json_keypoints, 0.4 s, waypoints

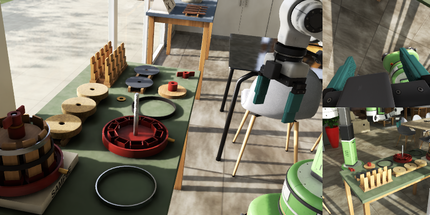R 678 163 324, 9 3 -100, -11 -99 -4, 94. Base. Camera 1296 647 692, -47 -75 -47, -86 50 7
{"arm": {"points": [666.7, 160.5, 443.3, 684.2, 220.1, 325.9, 671.5, 106.9, 321.9]}, "base": [0.0, 0.0, 0.000]}

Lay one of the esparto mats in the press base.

{"arm": {"points": [761.3, 61.4, 405.3, 829.2, 117.5, 305.8, 782.2, 16.4, 282.0]}, "base": [0.0, -0.1, 0.001]}
